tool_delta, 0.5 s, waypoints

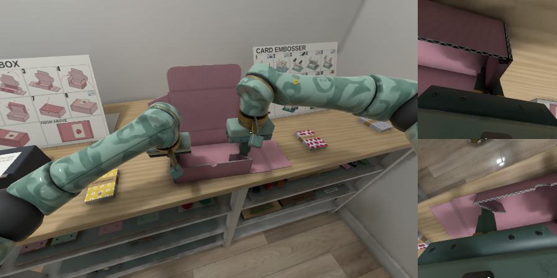R 103 346 316, 0 100 2, -99 0 -13, 0. L -111 377 338, -6 90 42, -99 0 -15, 9. Base. Head -16 42. Camera 408, 0 67 74, 100 0 0

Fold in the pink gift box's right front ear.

R516521500499500500500 L500499500501501500495 B500500500 E500500
